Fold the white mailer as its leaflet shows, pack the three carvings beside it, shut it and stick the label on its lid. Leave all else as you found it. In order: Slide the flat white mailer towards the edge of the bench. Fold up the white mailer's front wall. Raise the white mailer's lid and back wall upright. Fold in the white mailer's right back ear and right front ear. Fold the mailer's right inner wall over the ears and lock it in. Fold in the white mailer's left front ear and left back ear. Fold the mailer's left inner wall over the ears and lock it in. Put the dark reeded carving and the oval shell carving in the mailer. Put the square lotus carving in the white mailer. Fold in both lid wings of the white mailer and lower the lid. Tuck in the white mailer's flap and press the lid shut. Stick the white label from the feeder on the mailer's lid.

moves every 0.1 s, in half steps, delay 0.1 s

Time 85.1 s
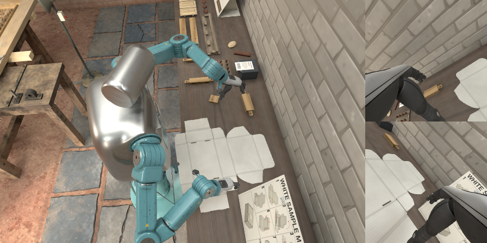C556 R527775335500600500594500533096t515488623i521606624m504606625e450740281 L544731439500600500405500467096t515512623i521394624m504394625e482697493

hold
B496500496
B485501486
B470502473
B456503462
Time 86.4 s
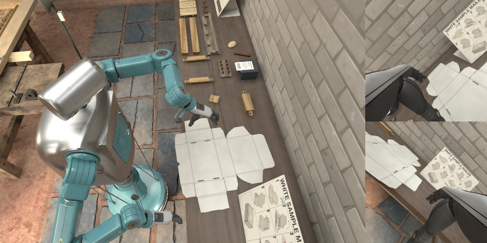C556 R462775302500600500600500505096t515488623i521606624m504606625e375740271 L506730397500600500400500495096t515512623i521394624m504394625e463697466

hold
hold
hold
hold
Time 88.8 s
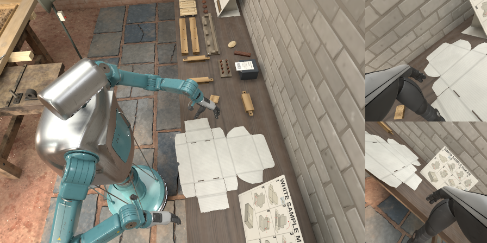C556 R462775302500600500600500505096t515488623i521606624m504606625e372740271 L513769434488598488401487489096t515512623i521394624m504394625e440744476

L485542552508496504500e469524507
L491524529504496502500e481514504
L497508510
hold
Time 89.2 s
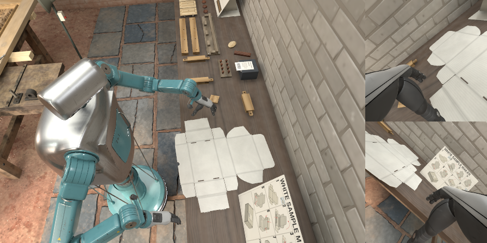C556 R462775302500600500600500505096t515488623i521606624m504606625e372740271 L510776444486598490402484486096t515512623i521394624m504394625e433750478

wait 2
R503502500
R507506503503500500500
R515510504506502501500e513514505
R522514507507504503500e523522508
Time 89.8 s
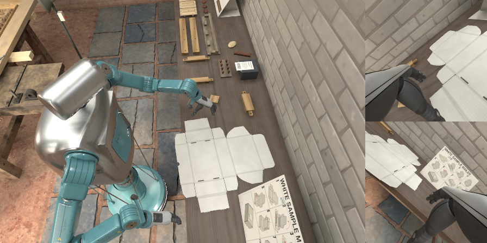C556 R462775302500600501600500505096t515488623i521606624m504606625e373741271 L510776444486599491402484486096t515512623i521394624m504394625e433750478

R530518511510504503500e531524510
R538522515510502503500e538526512
R545524519512502504500e548530515
R553526526512500504500e556530517
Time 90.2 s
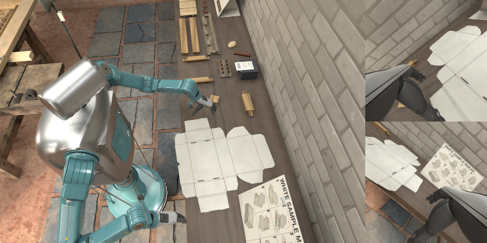C556 R468779305498600507600502503096t515488623i521606624m504606625e379745273 L510776444486599491402484486096t515512623i521394624m504394625e433750478

R559526532512500504500e564530518
R564524538512498506500
R567520543512498506500
R571516548509496506500e583514525
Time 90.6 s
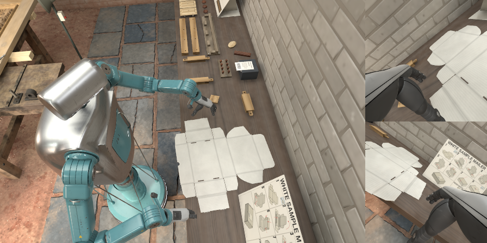C556 R480785312493599516600506503096t515488623i521606624m504606625e393752277 L510777444486599491402484486096t515512623i521394624m504394625e433750478

R573512551506494505500e588506524
R574504550505492504500e590498524
R574498550502492503500e590492524
R572492547498492504500e589484526
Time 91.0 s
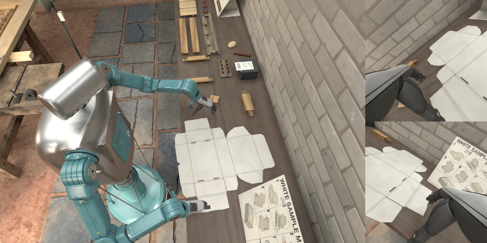C556 R495787322488597520599511508096t515488623i521606624m504606625e412753282 L510776444486599491402484486096t515512623i521394624m504394625e433750478

R570488541495492503500e585476523
R566482534494492502500e579470522
R561480528493494500500e573466520
R557476521491496501500e564464518
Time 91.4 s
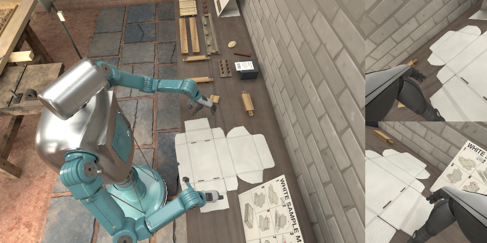C556 R510785331484597517598514513096t515488623i521606624m504606625e430749287 L510776444486599491402484486096t515512623i521394624m504394625e433750478

R550474516490498500500e559462517
R544474511490498500500e548464515
R538478505492498499500e538468512
R530480501492500499500e530474508
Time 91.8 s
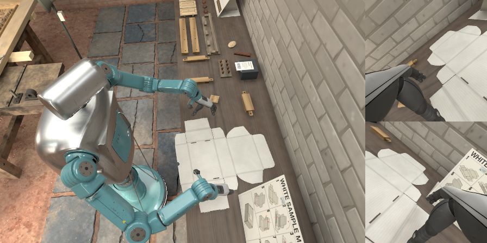C556 R521780334483598509598516515096t515488623i521606624m504606625e443741291 L510776444486599491402484486096t515512623i521394624m504394625e433750478

R523484501493500497500e522480507
R513490501e512488504
R506494501
hold
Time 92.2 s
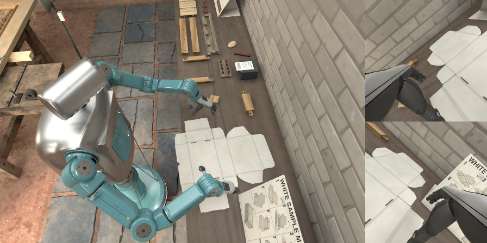C556 R526777334484599505598516514096t515488623i521606624m504606625e448736292 L510776444486599491402484486096t515512623i521394624m504394625e433750478

hold
hold
R500508500e501512504 L500506500e499510496
R500522500498500501500e500534510 L500522500e500530490
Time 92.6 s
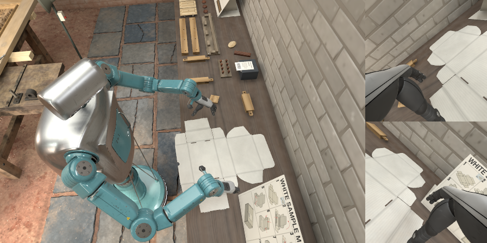C556 R526776334484599505598515514096t515488623i521606624m504606625e448736292 L510777444486599491402484486096t515512623i521394624m504394625e433750478

R500540500e499556513 L500540500e500550486
R502550499e499566513 L502548499e500560483
R502546499e500564510 L500546500e501558484
R499536498e500558507 L500536500e504554488
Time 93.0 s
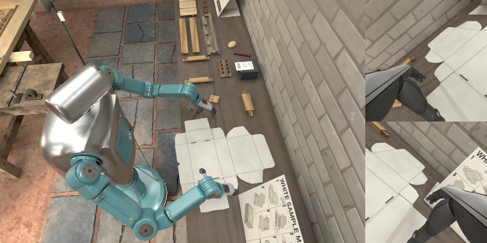C556 R526785334483598504598516514096t515488623i521606624m504606625e448746295 L510785444485598490402484486096t515512623i521394624m504394625e432759475

R498516501e500540507 L500518500e504536488
Re499518508 L500504500e502516489
hold
hold
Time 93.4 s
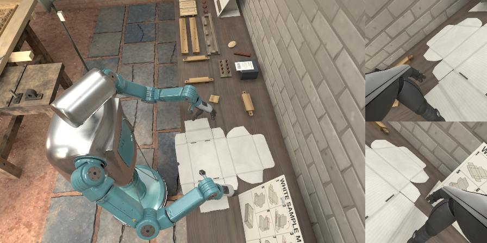C556 R526788334484599504598516514096t515488623i521606624m504606625e448755296 L510788444486599490402484486096t515512623i521394624m504394625e433767473

hold
R500504500 L500504500
R499520498 L497520500
R496538498 L496536501
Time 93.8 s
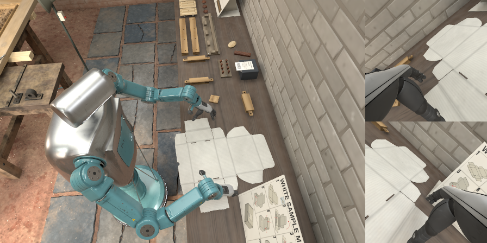C556 R526789334483599504598516514096t515488623i521606624m504606625e448755297 L510789444486599490402484486096t515512623i521394624m504394625e433767473

R494548499502500499500 L493548500
R494550499 L493550500
R496540498 L494540499
R497526500 L499526498
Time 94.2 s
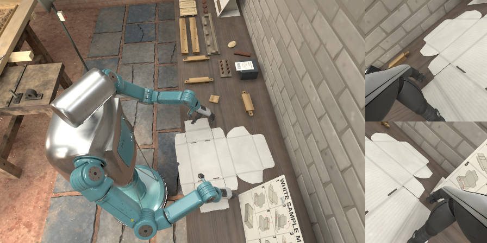C556 R525799334484599505598516514096t515488623i521606624m504606625e445758297 L509798444485598491402484486096t515512623i521394624m504394625e429769472

R500516500 L500516500
R500512500 L500512500
R500510500
L499508498501500502500
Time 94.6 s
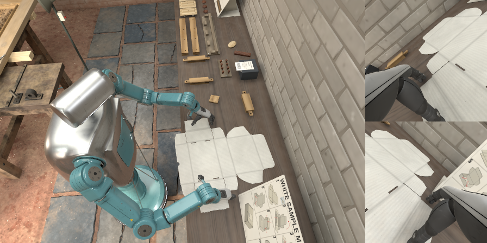C556 R525801334485599505598515514096t515488623i521606624m504606625e444759297 L509801444487599491402485486096t515512623i521394624m504394625e427770472

hold
hold
R489506498m500502500 L493506500
R476504497 L484506499
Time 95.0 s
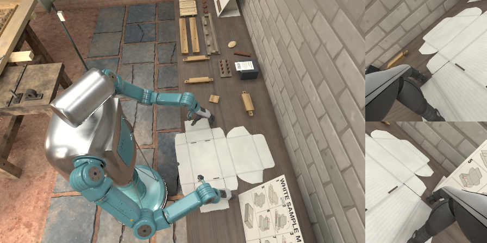C556 R525801334485599505598514514096t515488623i521606624m504606625e443759297 L509801443487599492402486485096t515512623i521394624m504394625e427770472

R457504501501502504500m500500501 L476504500500502503500m500500501
R440504505501506504500 L466504504500504503500
R430504508500506503500m500496502 L457504508498506504500m500504501
R428504509500508503500 L450504513499508506500
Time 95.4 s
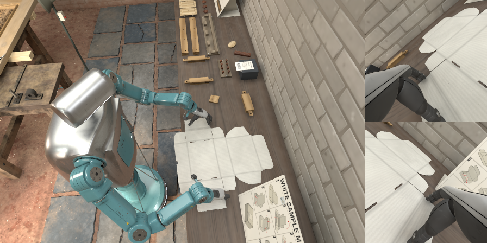C556 R516801334485599506598514512096t515488623i521606624m504611625e438762294 L504801444487599492402486487096t515512623i521394624m504390625e424772474

R426504510501508504500m500494501 L447504515501508504500m499505501
R426504510501506504500m500494501 L447504515500508503500m499505502
R429504511501506504500m500494501 L452504514500506503500m499506502
R439504506498506504500 L458504513501506504500
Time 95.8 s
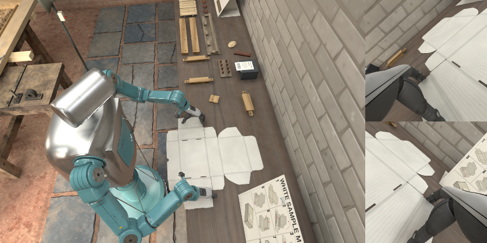C556 R501801337486599506599514507096t515488623i521606624m504608625e428765289 L493801447487599492401486493096t515512623i521394624m504391625e415773479

R462504505m501495501 L473504507
R484504502501502504500 Lm500505501
L496506501498500504500m500505500
hold
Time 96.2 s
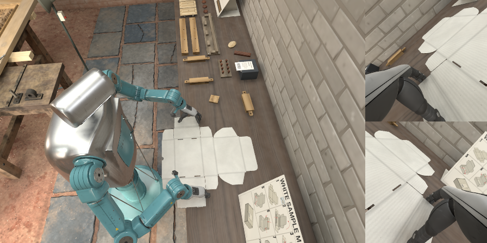C556 R495801337486599507599514505096t515488623i521606624m504606625e423766287 L489801448486599493401486495096t515512623i521394624m504393626e411773482

hold
hold
Rm500497500
Le506492513
Rm499497500 L500504500m500503501e512480531
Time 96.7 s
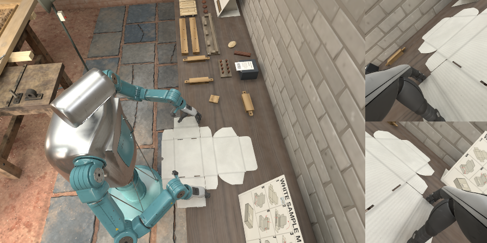C556 R495801337485599507599514505096t515488623i521606624m505606625e423766287 L489801448486599493401486495096t515512623i521394624m504395625e410773482

Le514470541
Lm500502501e513470540
hold
Rm500498501 Lm500501501
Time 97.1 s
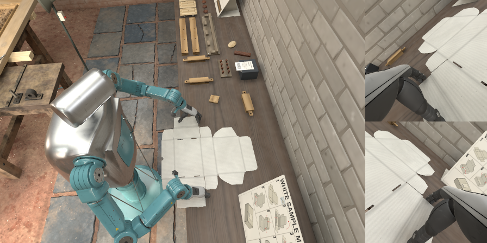C556 R495801338485599507599515505096t515488623i521606624m504605625e423766287 L489801448486599493401486495096t515512623i521394624m504395625e413768490

L497506500
Lm500500501
hold
R500502500t500503501i500498501m500496501 L497502500
R508486501t500505501i500495501m500494500 L503486500
R519470509498498501500m500495500 L504470502495500503500m500500499
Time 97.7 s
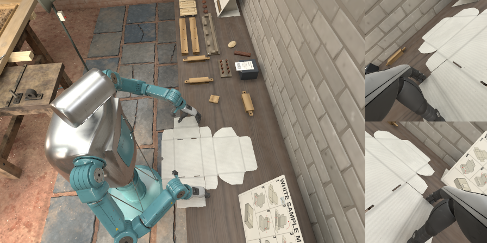C556 R495801338485599507599515505096t515489623i521605625m504604625e423766287 L489801448486599493401485495096t515512623i521394624m504394626e413767490

R520470539499490496500t500505501i500495501m500498500 L491468511484500499500m500499499
R515484573500480493500t500501500i500499500 L469478522473502497500
R507494597499474491500 L454488528468502496500
R507500607498472490500 L447492530465502495500
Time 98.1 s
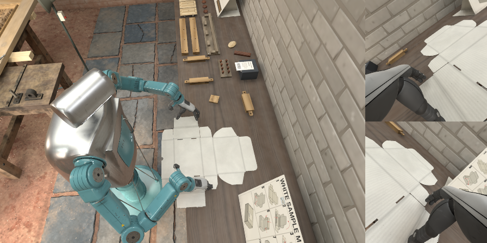C556 R498796348487599505598512514091t515494624i521599626m504601626e429766292 L485795451487597480401486498096t515512623i521394624m504394625e409766494

R508504609498472490500i500501500 L446494528462502495500
R507502610499472488500 L447494530462502495500
R505502609499472488500 L447494530463502496500
R506504606500472490500 L446496531463500496500
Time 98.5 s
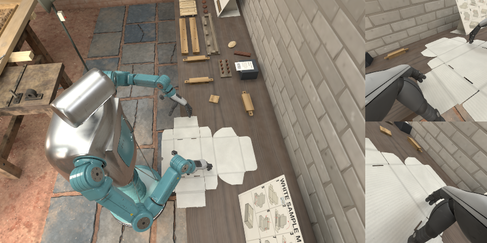C556 R500797371494600501594505534092t515493624i521601625m504601626e436769305 L474793456490589455401490503096t515512623i521394624m504394625e390761503

R503508591501476492500 L447496530462500495500
R502510572500480493500 L448498527462502495500
R500516549499486496500 L449508518462502498500
R499518530502490499500 L453518506463500499500
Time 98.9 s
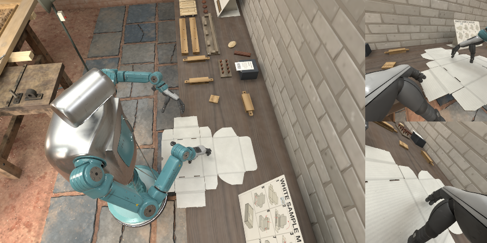C556 R501798389500600500587500549092t515493624i521601626m504601626e441769317 L463792461492574433400494505096t515512623i521394624m504394625e373756504

R498522521502492499500 L456526497463500499500
R497520517500494500500 L457530491463500499500
R498518511500496500500 L459534490463500499500
R498516504e500498497 L458534488463500499500
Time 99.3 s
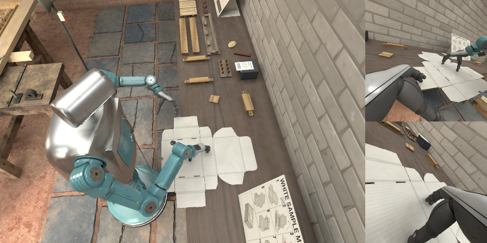C556 R501803393500600500584500554092t515493624i521601626m504601626e441769320 L454797460493553415400497506096t515512623i521394624m504394625e364760496

R497518500 L458534488461500500500
R499522498 L458536488461498500500
L461536486463498499500
L463538479466500500500
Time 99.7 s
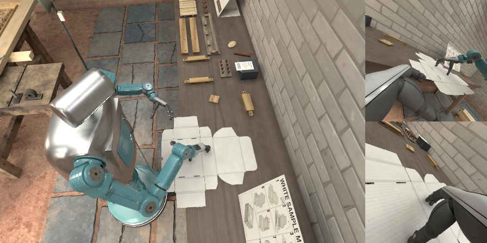C556 R501803394502600501584498554093t515492624i521601626m503599625e441769320 L445803457495527404400499505096t515512623i521394624m504394625e361766486

Rt500502501 L470546457468500500500
Rm501503501 L478554434471498501500
L485552415477498502500
Rt500503501m502504501 L491542406482500503500
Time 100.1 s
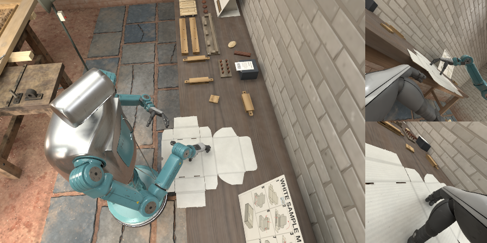C556 R501803394502600501584498554092t515492624i521601626m503598625e441769320 L439812447496505400400500504096t515512623i521394624m504394625e362772475

L496522400491500501500
Rm502505501 L502504396e484504463
L506496393e482498478
L505496396e488498486
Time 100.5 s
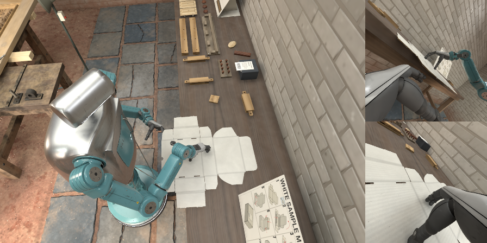C556 R501803394502600501584498554092t515493625i521601626m504599625e441769320 L438815425496499400400500504096t515512623i521394624m504394625e362776464

Rm502505501 L505496403e493500490
Rt500503500 L505496416e499502491
Rm502506501 L503498449e500502493
Rm501506500 L502498482
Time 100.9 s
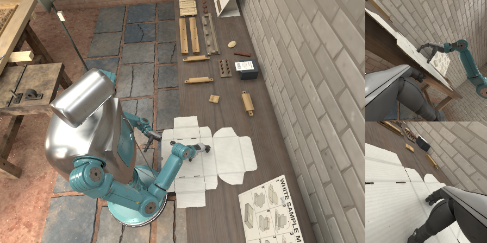C556 R501803393502600501584497554092t515493624i521601626m504599625e441769320 L438815406496499400400500504096t515512623i521394624m504394625e360776462

hold
Rm501506500
Rm501506500
hold
Rt500504501 L504502502
Rm501503501
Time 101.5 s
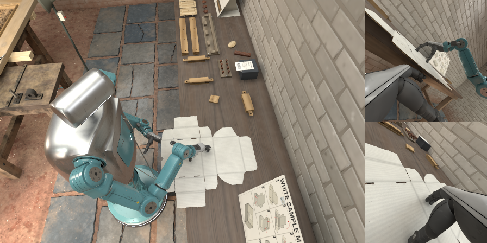C556 R501803394502600501584498554094t515492624i521601626m504602625e441769320 L438814405496499400400500504096t515512623i521394624m504394625e360776461

hold
Rt500505501m501502501
Rm501501501
Rt501505501
Rm500500501 L503496500
L500488500
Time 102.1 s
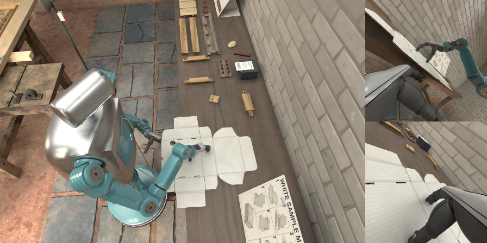C556 R501803394502600501584498554094t515492624i521601626m505603625e441769320 L439814405496499400400500504096t515512623i521394624m504394625e360776461

Rt501506502 L500480500
Rm500499501 L499476498503500500500
L500474500
L501474502504500499500
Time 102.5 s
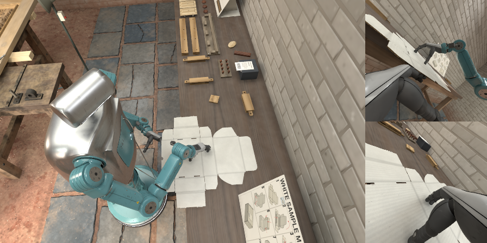C556 R501803394502600501584498554094t515493624i521601626m504602625e441769320 L438810405496500400400500504096t515512623i521394624m504394625e358774462

Rt501504501 L504472502504500499500
Rt501506502i500497501m500498501 L507470500504500499500
Rt501511502i500493501m500496500 L513466501509500499500
Rt501514502i500492501m500495500 L518462502513500498500
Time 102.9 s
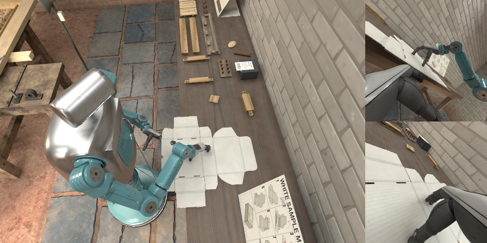C556 R501803394501600501584499554093t514492624i521599626m504602626e442769320 L439805405496503400400499504096t515512623i520395624m504394625e355772465

Rt501517503i500492501m500494500 L526460502518500497500i501499500
L532458500522502499500
Rt501514502i500497501m500497501 L536458499523502498500i503498499
Rt501508501i500501500 L538458498522500497500m502499500e542488571
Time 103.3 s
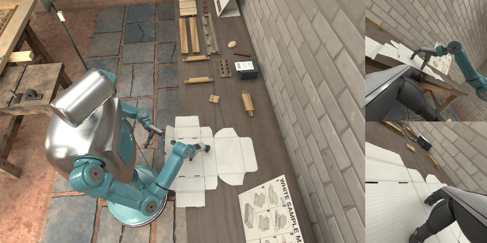C556 R501803394500600500584500554082t514497626i521592627m504597625e442769321 L444797405496516401400498504096t515512623i521396625m502395626e356770474

Rt501503500i500503499m500501500 L539460497521500495500i500498499e549492563
Rt501500500i500504499m501501500 L544468496519500496500m503497499
Rt501499500i500504499 L549482497519500496500m504497499
Rt501498500i500504500 L550496499520502498500m503496499
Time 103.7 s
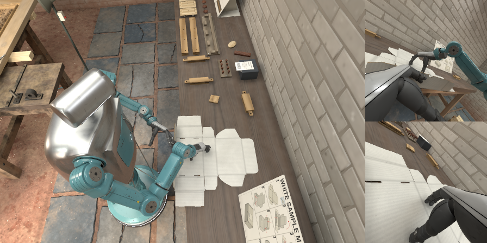C556 R501803394501600501584499554083t515499626i521595626m504598625e442769320 L451790405496530405400499504096t515512623i521398625m503396626e365769485

Rt500497499m500502500 L549508500520500498500
L550520502522500499500m502494499
Ri500500499 L544526501522500499500m501494498
Rt501497499i500501499 L534526500519500499500m500493498
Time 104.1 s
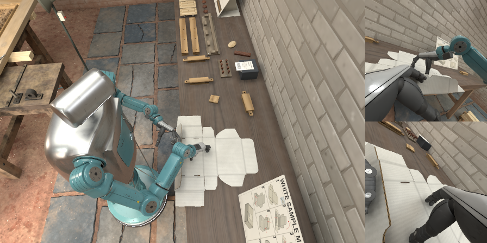C556 R501803394501600501584499554085t515498625i521599626m504598625e442769321 L461792404496543410400500504096t515512623i521398625m506396626e373773483

L523520501512500499500m499493498
Rt501497500 L511514502
Lm498490499
Lm498488498
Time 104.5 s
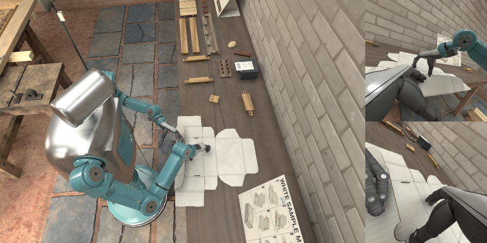C556 R501803394501600500584499554086t514498625i521599625m503598625e442769321 L463794404497549413400501504096t515512623i521398625m508399625e377775481

Lm497487498
R503502500 Lm495486498
Lm496485498
L506510501502500503500m495488498
Lm494494498
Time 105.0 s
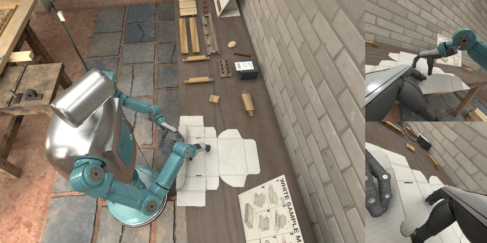C556 R502803394500600500584500554089t515496625i521599625m503600625e442769321 L464795404497549413400501504096t515512623i521398625m507389625e377775480

Lm494496498
Lm493497499
Lm493498499
L497506507498502504500t500496501i500503500m497507501
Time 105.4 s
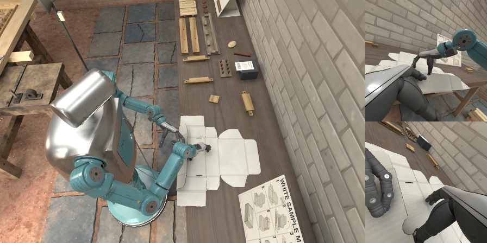C556 R502803394500600500584499554089t515495625i521599625m504600625e442769321 L464794404497549413400502504096t515512623i521398625m506389624e377775480

Rt500497499i500502500m500501500 L490496514489506505500t500490501i500508500m498514501
Rt500496499i500503500m500502500 L478486518482508505500t500488501i500509500m500515501
Rt500495499i500503500m500503500 L465484517477506506500t500487500m500513500
L455492517476504504500t500488500i500507499m500512500
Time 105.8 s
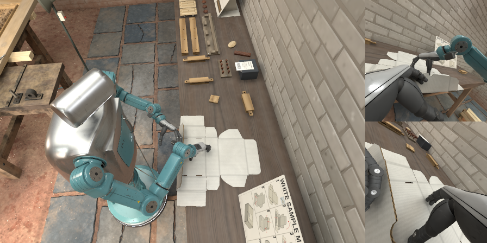C556 R502803394500600500584499554094t515493624i521602625m504601625e442769321 L461791406493541409400501508081t516502624i521407626m504404625e377772486

Rm501503501 L452504522478502503500t500497500i500501500m500501500
R502500499500502500500 L453516533480502502500t500484500i500511500m500505500
R502494499500506500500 L457528550482500503500t501470496i500520499m500510499
R496488501498506501500 L463528565484500502500t503457490i500529496m500517498
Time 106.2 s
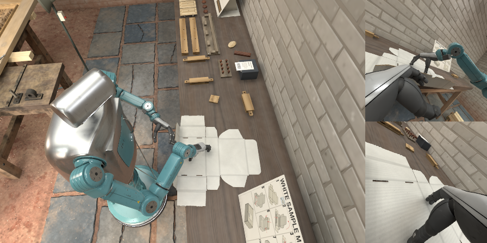C556 R502803394501600501585499553096t515490624i521603625m505604626e442769321 L451792412491526404400500510060t515488625i521415626m504411625e369767490

R476484504 L477516582t500509500i500496499m500501500
R454486508500498500500m499499499 L491502595496500501500t499521503i500488501m500498501
R434494507500492500500 L500492600t498528504i500483501m500493501
R432500504500490500500 L509486596500500503500i500494500
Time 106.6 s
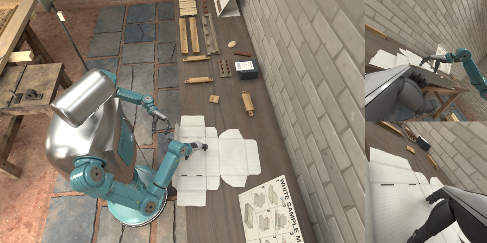C556 R495800395500600500585499553096t515490624i521603625m504604625e440770321 L447794430491520403400500509050t516483624i521420625m504418625e361764489

R448510502502492499500 L518486581496500508500
R470516502 L525488560489498515500
R486520500502498499500 L532490541482496523500
R493518500502500496500 L536490526478496528500
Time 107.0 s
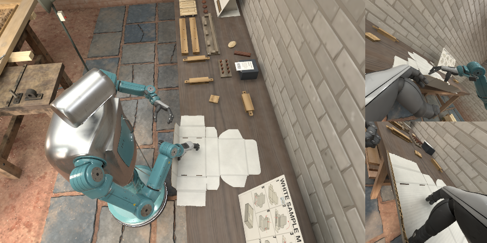C556 R486802395502600501583498556096t515490624i521603625m504603625e435773318 L451791446491515402401493508060t515491624i521416625m504415625e363760495

R496510501502500489500 L537492521476496529500
R493502500499500481500t501500500 L538492522478494528500
R492502499500500476500 L538492522478494528500
R492502499500500473500 L538490520479494529500
